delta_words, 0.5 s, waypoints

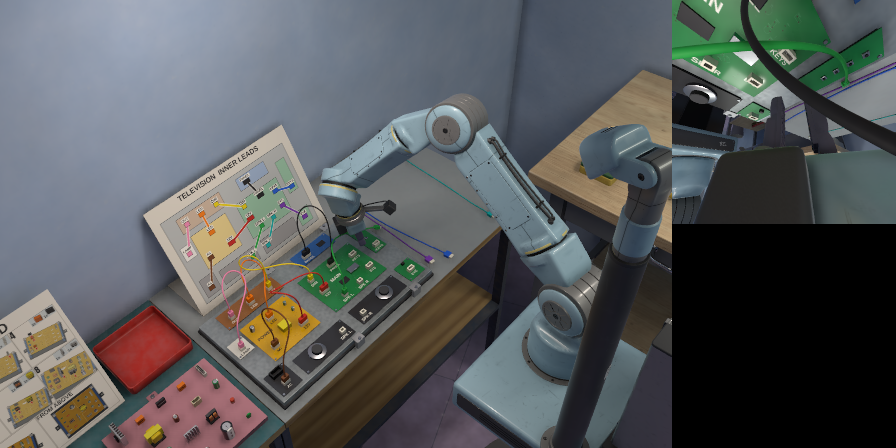R -30 1254 1177, 20 98 6, -29 0 96, 20. Base. Camera 1343, -5 71 70, 100 7 0

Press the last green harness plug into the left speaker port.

R right 3 down 16 away 73 tipaway 9 ccw 22 tipright 16 B500500500
